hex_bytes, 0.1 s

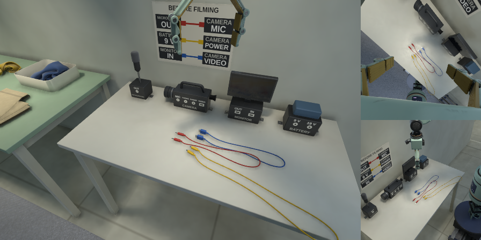R 79 224 598, 0 100 0, 96 0 28, 176. Base. Camera 631, -2 66 75, 100 3 0

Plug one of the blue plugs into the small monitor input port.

80080182D800800800000800800800
